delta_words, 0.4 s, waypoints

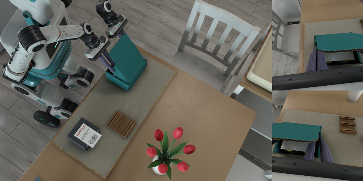R -77 1273 710, 52 79 -33, -57 3 -82, 16. L 10 1271 844, 52 79 -33, -50 -4 -86, 2. Base. Camera 1428, 3 91 42, 100 -3 0

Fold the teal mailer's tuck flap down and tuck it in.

R left 19 up 25 away 6 tipaway 0 L left 1 tipaway 0 close 2 B500500500
